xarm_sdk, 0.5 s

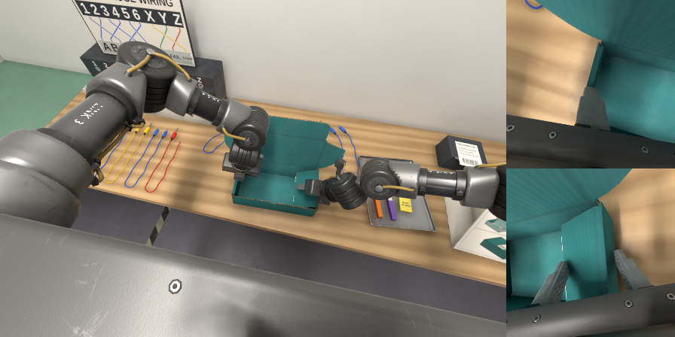R 493 -112 59, 42 30 -86, 14 -95 -26, 67. L 488 136 90, 24 18 -95, 6 -98 -17, 0. Base. Camera 115 13 743, 52 10 -85, 20 -98 0
right.set_servo_cartesian([493.1, -111.5, 59.3, -163.0, -26.1, 0.9])
right.set_gripper_position(519)
left.set_servo_cartesian([487.8, 136.2, 90.5, -169.8, -14.4, 0.9])
left.set_gripper_position(0)
base.move(0.0, 0.0, 0.0)

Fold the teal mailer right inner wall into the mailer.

right.set_servo_cartesian([487.7, -125.9, 24.3, -179.4, -17.4, 1.4])
right.set_gripper_position(144)
left.set_servo_cartesian([488.6, 137.1, 82.3, -170.1, -14.2, 1.0])
left.set_gripper_position(2)
base.move(0.0, 0.0, -0.1)
